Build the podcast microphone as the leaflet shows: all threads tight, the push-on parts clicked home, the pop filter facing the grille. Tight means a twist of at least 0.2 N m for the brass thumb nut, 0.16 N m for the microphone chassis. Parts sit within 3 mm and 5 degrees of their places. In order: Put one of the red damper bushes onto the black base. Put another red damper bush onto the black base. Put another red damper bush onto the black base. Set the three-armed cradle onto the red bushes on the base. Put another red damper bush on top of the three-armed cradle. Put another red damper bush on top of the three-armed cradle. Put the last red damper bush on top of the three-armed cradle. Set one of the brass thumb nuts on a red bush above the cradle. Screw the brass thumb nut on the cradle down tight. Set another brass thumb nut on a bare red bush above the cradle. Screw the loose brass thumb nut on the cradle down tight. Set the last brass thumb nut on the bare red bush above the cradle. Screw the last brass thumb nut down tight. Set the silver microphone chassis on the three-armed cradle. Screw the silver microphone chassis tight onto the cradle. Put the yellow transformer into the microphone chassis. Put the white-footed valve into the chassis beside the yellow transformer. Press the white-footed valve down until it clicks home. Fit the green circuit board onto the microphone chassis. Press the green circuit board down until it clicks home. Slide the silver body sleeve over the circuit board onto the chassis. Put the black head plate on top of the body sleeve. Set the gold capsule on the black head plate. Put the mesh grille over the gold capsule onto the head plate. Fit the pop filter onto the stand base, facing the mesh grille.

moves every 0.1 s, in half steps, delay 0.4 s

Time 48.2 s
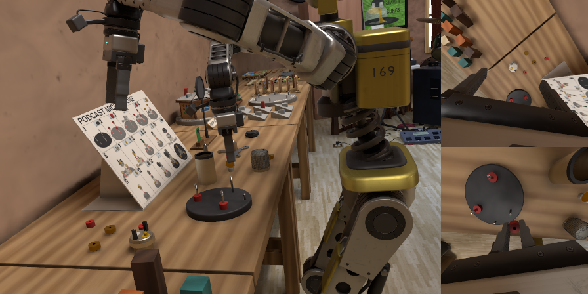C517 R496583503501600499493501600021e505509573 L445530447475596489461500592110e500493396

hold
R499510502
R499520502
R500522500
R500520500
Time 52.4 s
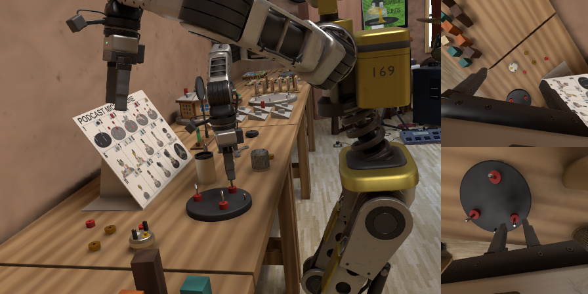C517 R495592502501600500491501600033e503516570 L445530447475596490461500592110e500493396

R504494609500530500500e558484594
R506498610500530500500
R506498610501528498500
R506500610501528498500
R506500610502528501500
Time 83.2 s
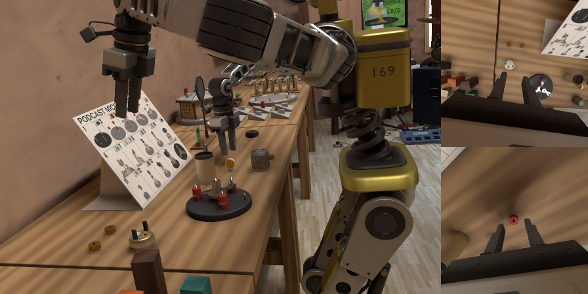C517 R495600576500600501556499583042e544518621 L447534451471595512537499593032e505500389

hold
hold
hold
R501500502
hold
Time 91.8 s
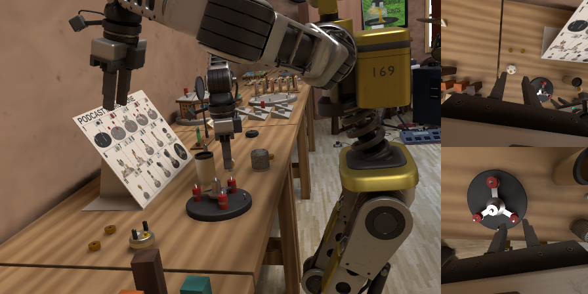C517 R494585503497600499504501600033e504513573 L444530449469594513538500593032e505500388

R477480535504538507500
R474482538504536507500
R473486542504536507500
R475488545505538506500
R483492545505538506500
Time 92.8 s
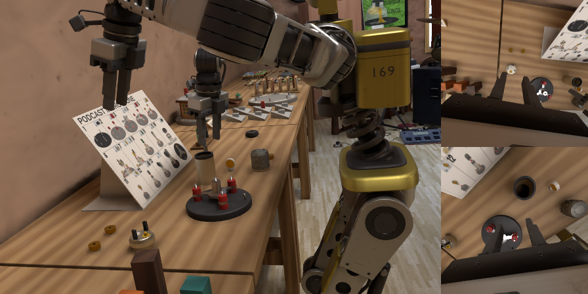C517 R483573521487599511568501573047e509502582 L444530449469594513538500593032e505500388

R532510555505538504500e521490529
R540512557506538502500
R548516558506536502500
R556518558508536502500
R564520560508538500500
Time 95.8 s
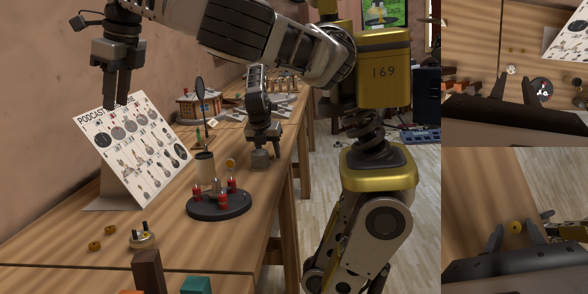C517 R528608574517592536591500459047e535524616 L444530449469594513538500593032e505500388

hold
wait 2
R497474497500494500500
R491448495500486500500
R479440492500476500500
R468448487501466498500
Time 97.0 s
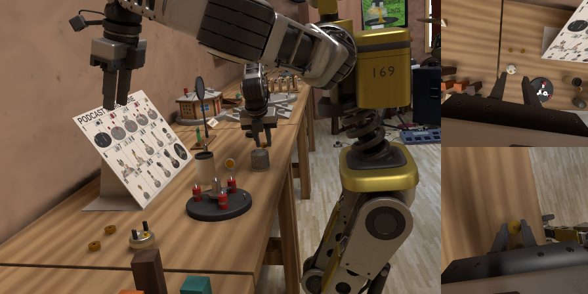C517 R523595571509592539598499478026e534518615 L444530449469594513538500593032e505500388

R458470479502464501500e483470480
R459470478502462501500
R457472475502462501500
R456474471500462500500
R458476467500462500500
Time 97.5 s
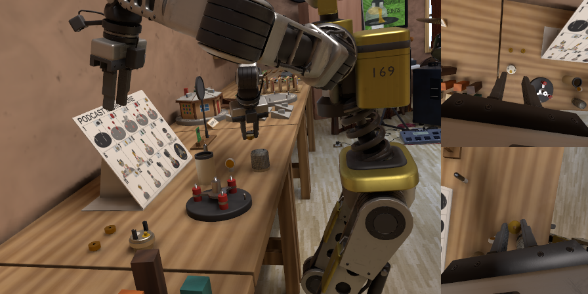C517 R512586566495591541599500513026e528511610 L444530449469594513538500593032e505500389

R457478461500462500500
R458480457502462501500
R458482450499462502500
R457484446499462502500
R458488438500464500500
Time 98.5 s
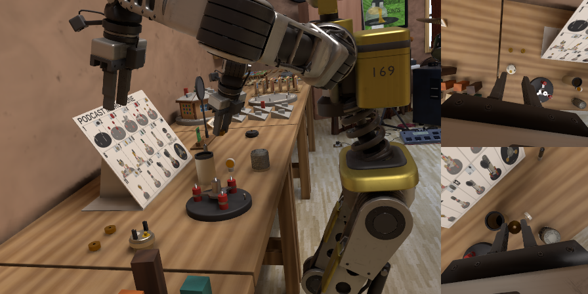C517 R489575543469590529567499575026e517502596 L444530449469594513538500593032e505500388

R464512400499462498500
R467516405498462499500
R471520414498462499500
R473522421498462499500
R477526435499462498500
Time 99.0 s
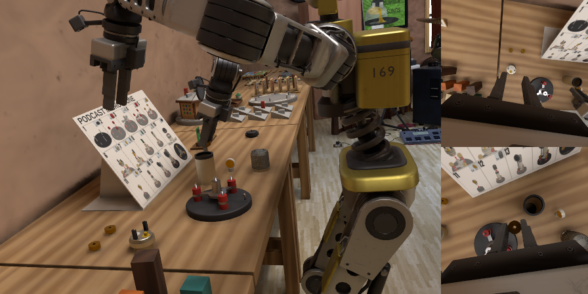C517 R480575521463591517540499592026e509503580 L444530449469594513538500593032e505500389

R483532451500464500500
R491538472500472500500
R497538489500482500500
R499524498
R500510500
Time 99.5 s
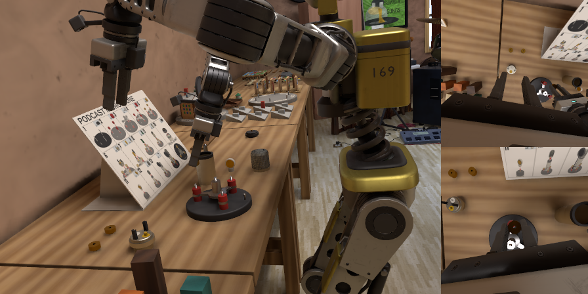C517 R472581499461592503505499600026e503509566 L444530449469594513538500593032e505500389

R502502501
hold
hold
hold
R500506500
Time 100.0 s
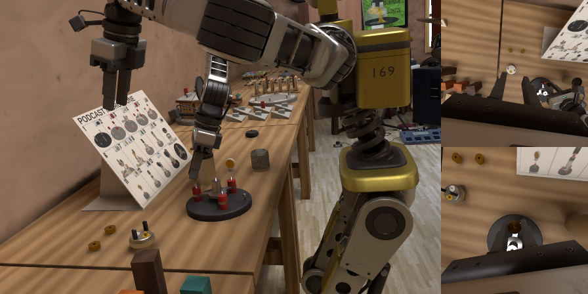C517 R471588495461592497491499600026e502513564 L444530449469594513538500593032e505500389

R500514500
R500520500
R500518500
R502516501
R500514500
R500510500
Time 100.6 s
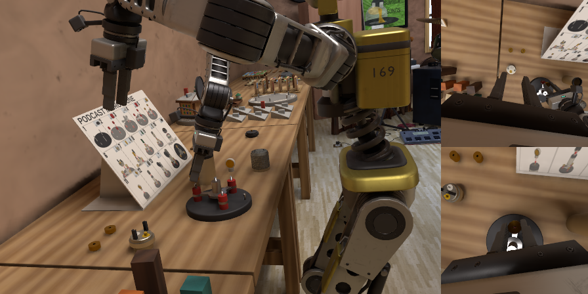C517 R471590495461592497491499600026e502514564 L444530449469594513538500593032e505500388

R499504502500500500500
hold
hold
R499500502500500500510
R499500502500500500509
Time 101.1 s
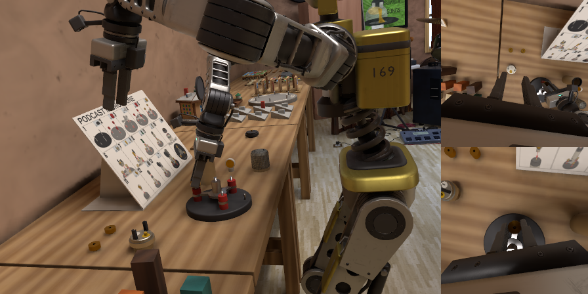C517 R471594495461592497491500600026e502517563 L444530449469594513538500593032e505500388

hold
hold
R501502498500500492500
R500502500502500478500
R502502501503500468500
R502504499502500463500
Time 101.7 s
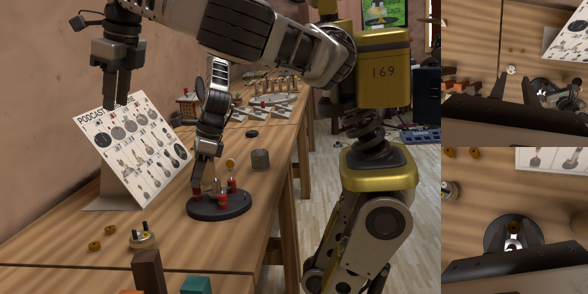C517 R471594496461592497491499600035e502517564 L444530449469594513538500593032e505500389

R502504499502500463500
R502502501502500465500
R504502501501500473500
R502502501500500485500
hold
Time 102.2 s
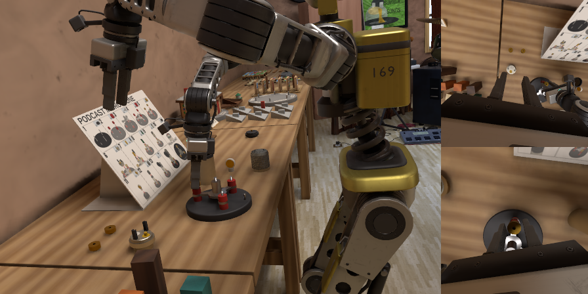C517 R471595495484599499491500600035e502519562 L444530449469594513538500593032e505500388

hold
hold
R500500500501456502500
R500498500499412502500
R500498500500396500500
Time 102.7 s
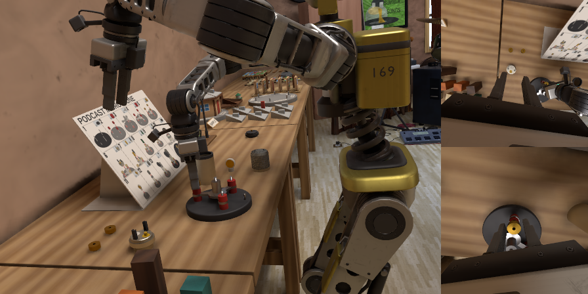C517 R472595496501600499491501600035e501523559 L444530449469594513538500593032e505500389

R500500500500402500500
R501500498500438500500
R500500500500476500500
hold
hold
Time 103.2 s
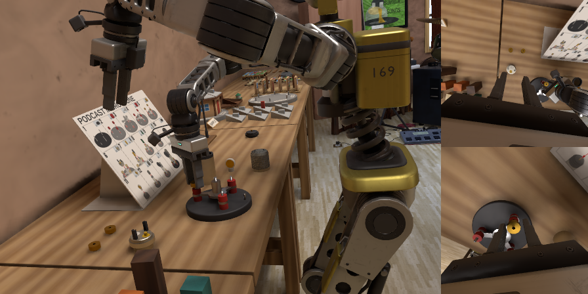C517 R472595496500600500436500577035e502523559 L444530449469594513538500593032e505500388

R498500499500502500483
hold
R498500501
hold
R498500501499508502500
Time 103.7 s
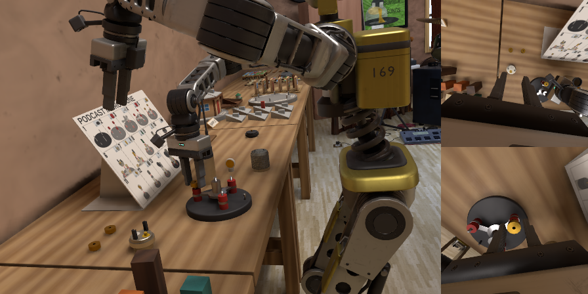C517 R472595496500600500423501564034e502523559 L444530449469594513538500593032e505500388

R498500501499546502500
R498500501502586501500
R498500501502608501500
R498500501500612500500e500490500
R498500501500612500500
R498500501502612501500
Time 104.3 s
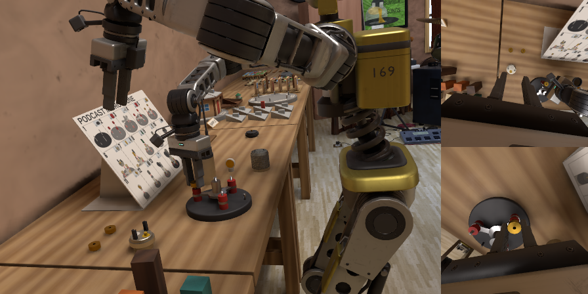C517 R472595495500600499427501568026e502523559 L444530449469594513538500593032e505500388

R498500501500614500500
R498500501500614500500
R498500501501614498500
R498500501500612500500
R498500501502612501500
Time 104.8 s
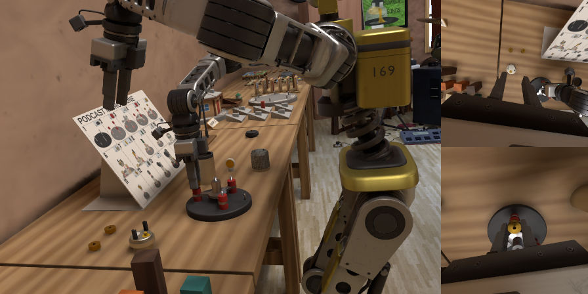C517 R472595495500600499515501599026e501522559 L444530449469594513538500593032e505500388

R498500501502614499500
R499500502500614500500e501488498
R499500502500612500500
R499500502501612498500
R499500502501612498500
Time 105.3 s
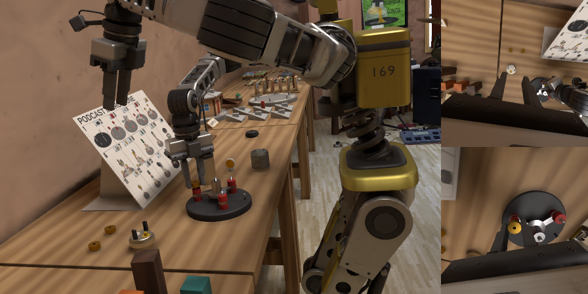C517 R472595495500600499596500528026e501521559 L444530449469594513538500593032e505500388

R499500502501612498500
R499500502500612500500
R499500502500612500500
R499500502501612498500
R499498502501612498500
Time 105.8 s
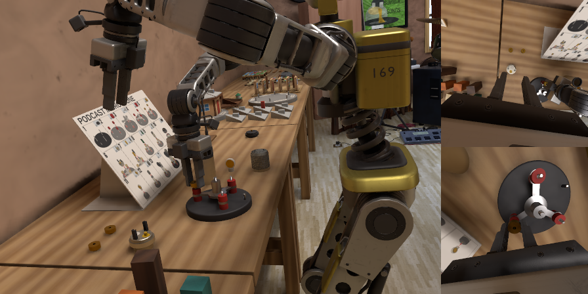C517 R472595495500600500573500432026e501519558 L444530449469594513538500593032e505501389

R499498502500612500500
R499498502500612500500
R499498502500610500500e500486494
R499498502500610500500
R499498502500612500500
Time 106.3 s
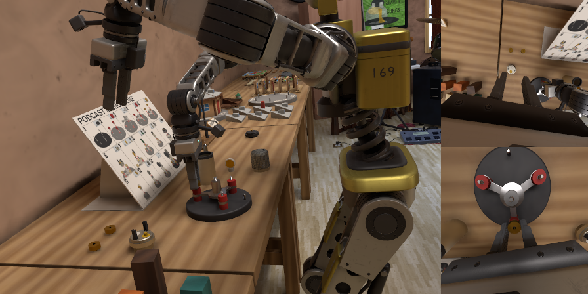C517 R472595495500600500479500402026e501517557 L444530449469594513538500593032e505500389

R499498502500612500500
R499498502501604498500
R498498501500566500500
R498498501500526500500
hold
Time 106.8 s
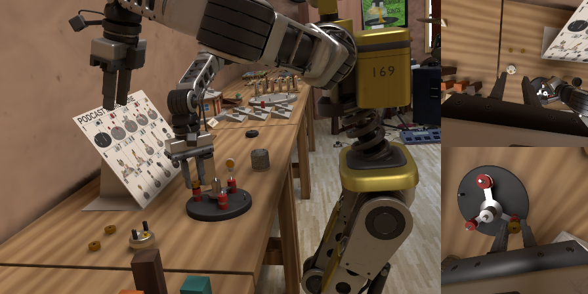C517 R472595495500600500406500467026e502514556 L444530449469594513538500593032e505500388

hold
R498498501500498500510
R498498501500498500509
hold
hold
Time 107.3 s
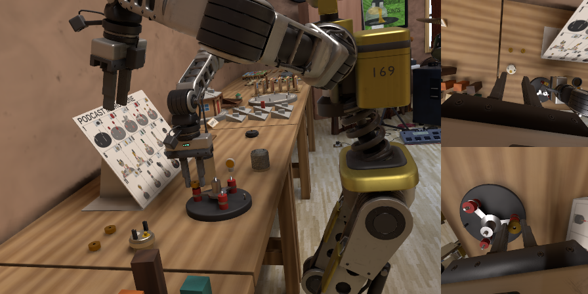C517 R472595495500600500402500517026e502513555 L444530449469594513538500593032e505500388

R502500499500492500500
R502500499500456500500
R500500500500418500500
R500502500500398500500
R500502500500394500500
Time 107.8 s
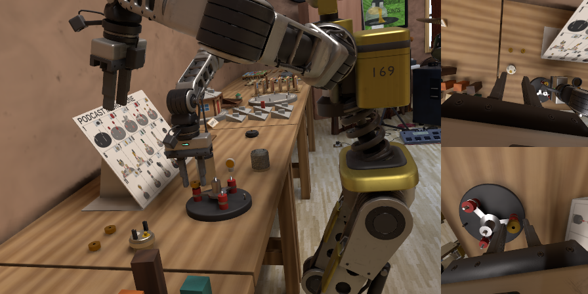C517 R472595496500600500401500517035e502513556 L444530449469594513538500593032e505500388

R500500500500394500500
R500500500500394500500
R500500500500394500500
R500500500499394502500
R500500500499394502500
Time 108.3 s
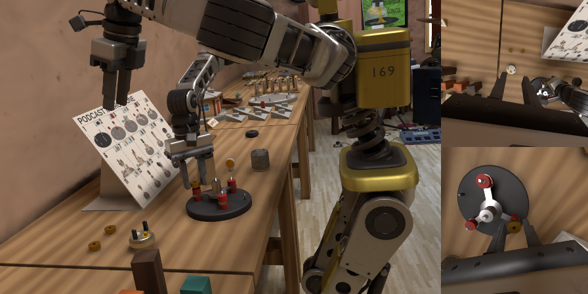C517 R472595495500600500409500458035e502515556 L444530449469594513538500593032e505500388

R500500500500394500500
R500500500500394500500
R500500500500394500500
R500500500500392500500
R500500500500394500500
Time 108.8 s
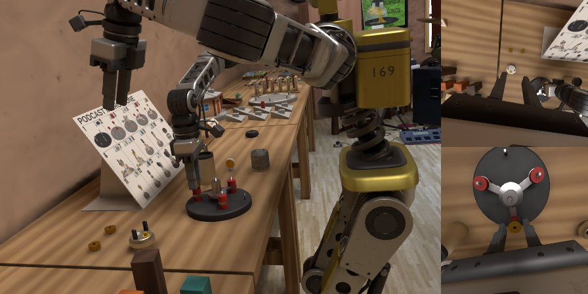C517 R472595495500600500494500400035e501518558 L444530449469594513538500593032e505500388

R500500500500394500500
R500500500500394500500
R500500500500394500500
R500500500500394500500
R500500500498394499500
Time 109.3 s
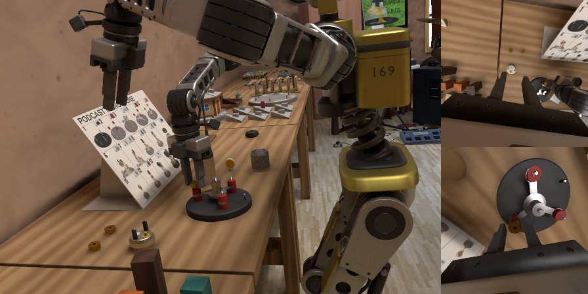C517 R472595495500600500580500440035e501520558 L444530449469594513538500593032e505500388

R500500500498394499500e499498502
R500500500499394502500
R500500500499394502500
R500500500500394500500
R500500500500394500500
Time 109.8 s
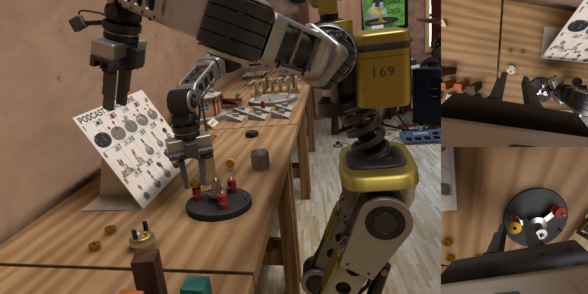C517 R472595495500600500597500524035e501521559 L444530449469594513538500593032e505500388

R501500498500392500500
R500500500500400500500
R500500500500438500500
R500500500500478500500
R500500500500496500500
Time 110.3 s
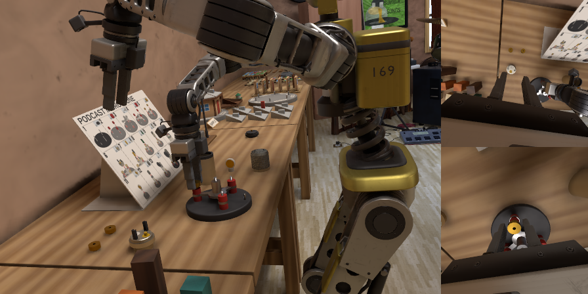C517 R472595495500600499525500597035e501522559 L444530449469594513538500593032e505500388

hold
hold
R500500500500500500483
hold
hold
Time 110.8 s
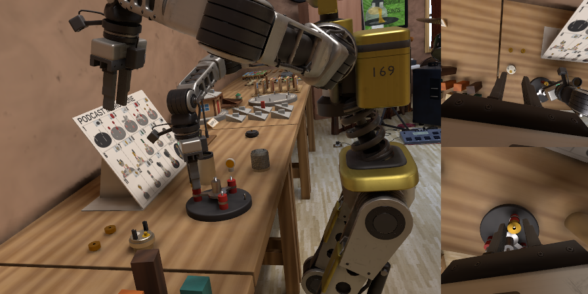C517 R472595495500600499477501597035e501522559 L444530449469594513538500593032e505500388

hold
R499500502500508500500
R499500502502544501490
R499500502502584501500
R499500502500602500500
R499500502500606500500
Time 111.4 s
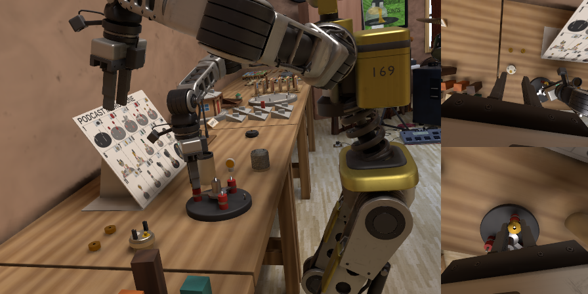C517 R472595495500600499477501597024e501522559 L444530449469594513538500593032e505500388

R499500502501606498500
R500500500501606498500
R500500500500606500500e499490498
R500500500500606500500
R500500500501606498500
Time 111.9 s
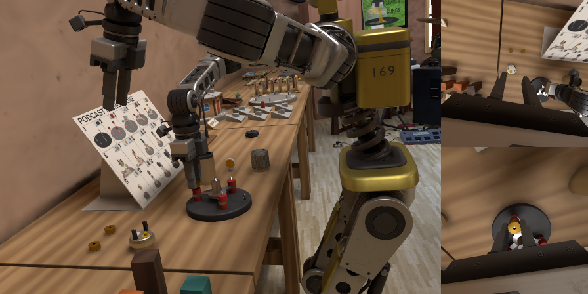C517 R472595495500600499546501589024e501522559 L444530449469594513538500593032e505500388

R500500500501608498500
R498500499501608498500
R498500499501606498500
R498500499500606500500
R498500499500606500500
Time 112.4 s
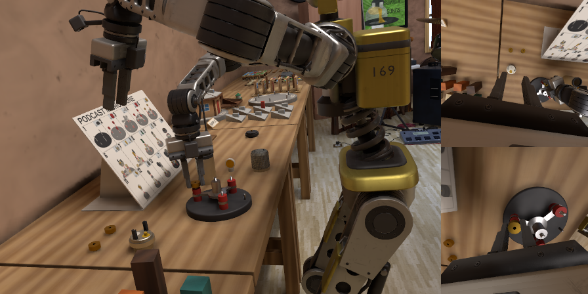C517 R472595495500600500599500512024e501520559 L444530449469594513538500593032e505500388

R498500499500606500500e500488494
R498500501500608500500
R498500501500608500500
R498500501500606500500
R498498501500606500500
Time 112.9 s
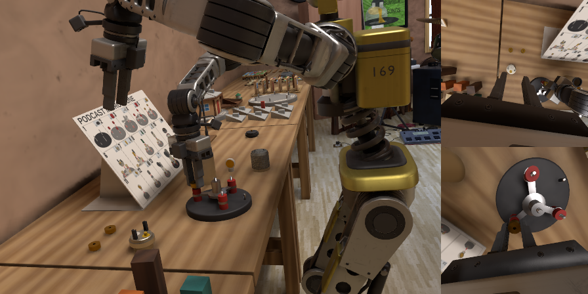C517 R472595495500600500565500424024e501519558 L444530449469594513538500593032e505500388

R498498501500606500500
R498498501500606500500
R498498501500608500500
R498498501498608499500
R498498501498606499500
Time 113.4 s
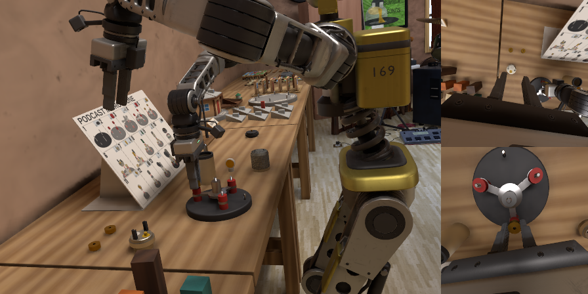C517 R472595495500600500473500404024e501517557 L444530449469594513538500593032e505500388

R498498501500606500500
R498498501500600500500e502484494
R499498502500564500500
hold
hold
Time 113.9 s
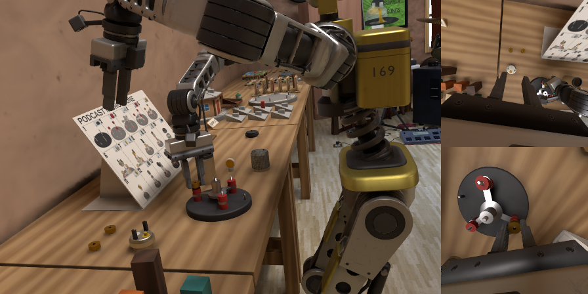C517 R472595495500600500405500469024e502515556 L444530449469594513538500593032e505500388

R499498502500500500500
R499498502500500500511
hold
L500500500
R500500500
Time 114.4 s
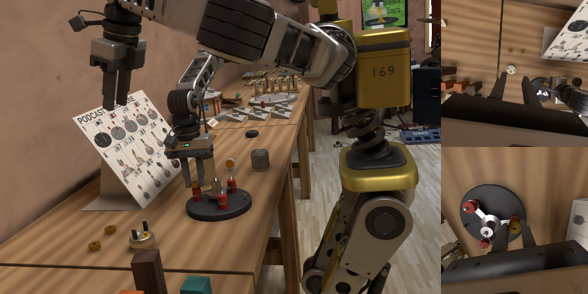C517 R472595495500600500401500517024e502513555 L444530449469594513538500593032e505500388

R500500500500492500500
R500500500500456500500
R500500500500416500500
R500500500500398500500
R500502500500394500500
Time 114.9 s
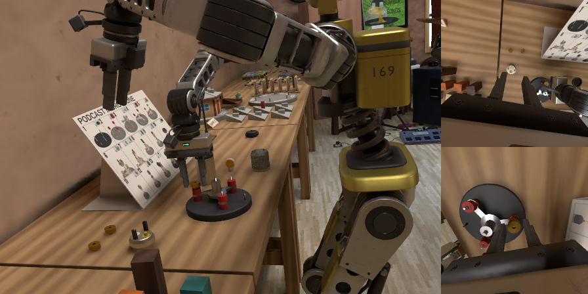C517 R472595496500600500401500516035e502513556 L444530449469594513538500593032e505500388

R500500500500394500500
R500500500500394500500
R500500500500394500500
R500500500500394500500
R500500500499394502500
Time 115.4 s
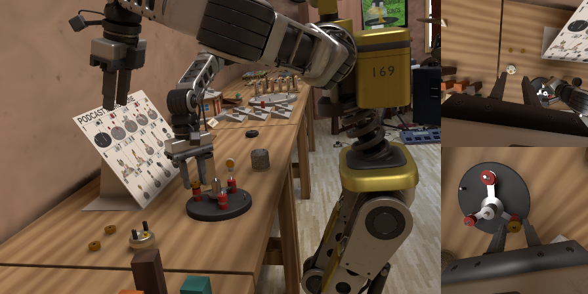C517 R472595496500600500420500441035e502515557 L444530449469594513538500593032e505500388

R500500500499394502500
R500500500500394500500
R500500500500394500500
R500500500500394500500
R500500500500394500500
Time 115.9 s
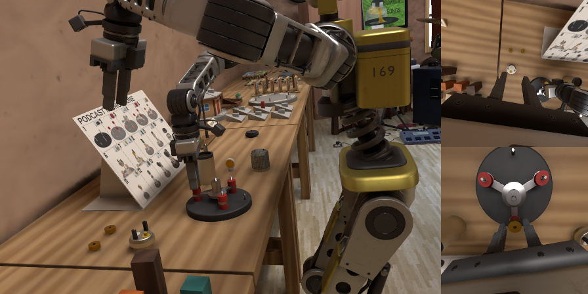C517 R472595496500600500495500400035e501518558 L444530449469594513538500593032e505500388

R500500500500394500500
R500500500500394500500
R500500500500394500500
R500500500500394500500
R500500500500394500500
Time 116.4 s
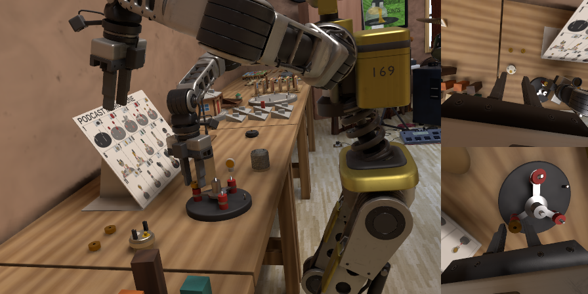C517 R472595495500600500586500448035e501520558 L444530449469594513538500593032e505500388

R500500500500394500500
R500500500498394499500
R500500500498394499500
R500500500500394500500
R501500498500392500500
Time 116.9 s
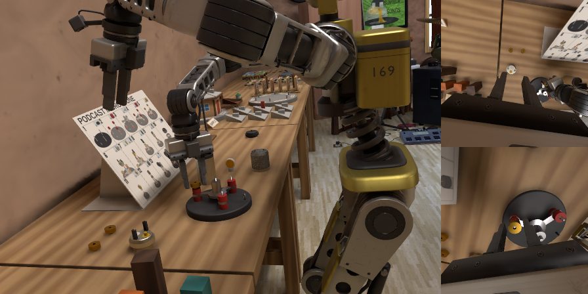C517 R472595496500600500591500542035e501521559 L444530449469594513538500593032e505500388

R501500498500392500500
R500500500499394502500
R500500500499394502500
R500500500500402500500
R500500500500438500500
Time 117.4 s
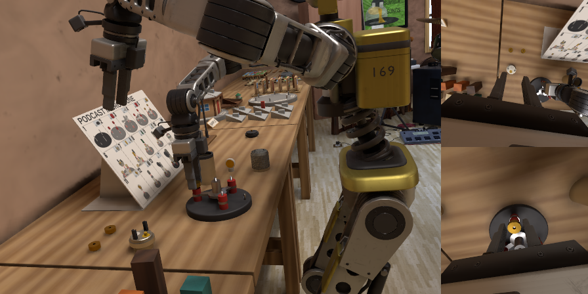C517 R472595495501600500515500599035e501523559 L444530449469594513538500593032e505500388

R500500500500476500500
hold
hold
R500500500500502500482
hold
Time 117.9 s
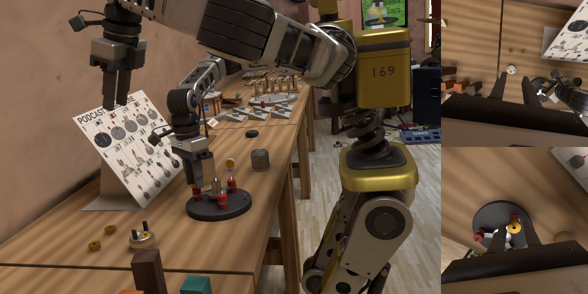C517 R472595495500600500442500582035e502523559 L444530449469594513538500593032e505500388

hold
hold
R499500502500506500500
R499500502500544500490e499494498
R499500502500584500500
R498500501500602500500
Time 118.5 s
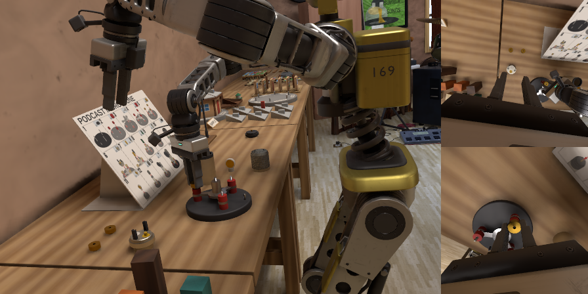C517 R472595495500600499442501581024e502523559 L444530449469594513538500593032e505500388

R499500502500606500500
R499500502501608498500
R499500502501608498500
R499500502500606500500
R499500502500606500500
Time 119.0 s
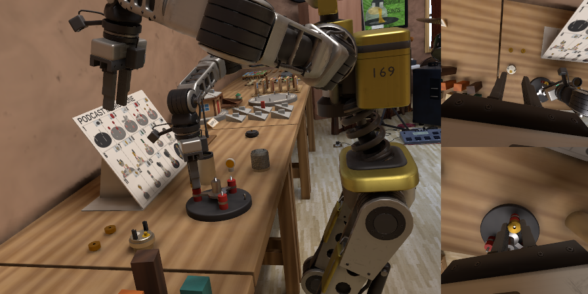C517 R472595495500600499488501599024e501522559 L444530449469594513538500593032e505500388

R499500502501608498500e497492495
R499500502501608498500
R499500502500606500500
R499500502500606500500
R499500502501606498500
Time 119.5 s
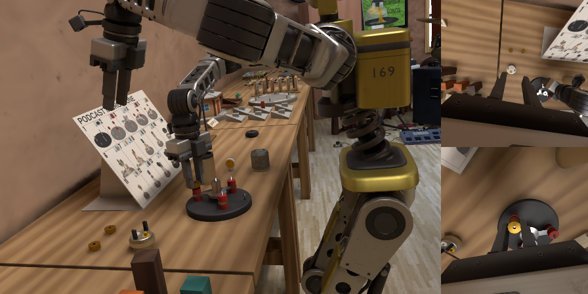C517 R472595495500600499576500565024e501522559 L444530449469594513538500593032e505500388

R499500502501606498500
R499500502501606498500
R499500502501606498500
R499500502501608498500
R499500502501608498500e500488494
